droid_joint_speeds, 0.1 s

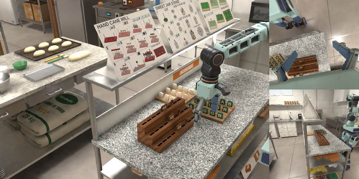R joints 18 16 78 102 -16 75 64, 303 307 366, 0 0 -100, 0 100 0, 138. Torso joints 435. Base. Camera -120 1228 1046, 58 -66 -48, -76 -65 -4

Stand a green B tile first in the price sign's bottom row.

[0.62, -0.13, 0.26, 0.27, 0.10, -0.18, -0.34, 0.29, -0.009, 0.000, 0.000, 0.00]
